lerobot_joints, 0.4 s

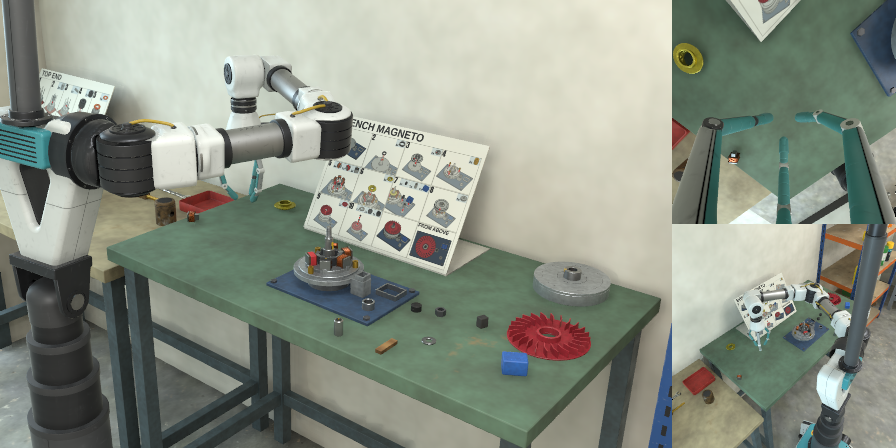R joints 94 34 -82 93 -89 100 49, 522 -81 113, -3 -2 -100, -98 -18 4, 39, tips 0 -26 199, 23 13 199, -22 12 199. Torso joints 314. Base. Camera -921 -1222 791, 79 49 -38, 53 -85 1
{"j1.pos": 93.8, "j2.pos": 33.9, "j3.pos": -82.3, "j4.pos": 93.1, "j5.pos": -88.8, "j6.pos": 99.8, "j7.pos": 49.0, "grip.pos": 22, "thumb_x.pos": 0.0, "thumb_y.pos": -25.6, "thumb_z.pos": 199.0, "index_x.pos": 22.8, "index_y.pos": 12.9, "index_z.pos": 199.1, "middle_x.pos": -22.2, "middle_y.pos": 12.5, "middle_z.pos": 199.0, "t1.pos": 313.9, "forward.pos": 0.0, "left.pos": 0.0, "turn_left.pos": 0.0}

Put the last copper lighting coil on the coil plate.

{"j1.pos": 91.5, "j2.pos": 16.8, "j3.pos": -84.1, "j4.pos": 83.1, "j5.pos": -92.6, "j6.pos": 95.6, "j7.pos": 61.2, "grip.pos": 22, "thumb_x.pos": 0.0, "thumb_y.pos": -25.9, "thumb_z.pos": 198.9, "index_x.pos": 22.6, "index_y.pos": 13.0, "index_z.pos": 199.1, "middle_x.pos": -22.1, "middle_y.pos": 12.5, "middle_z.pos": 199.1, "t1.pos": 313.9, "forward.pos": 0.0, "left.pos": 0.0, "turn_left.pos": 0.0}
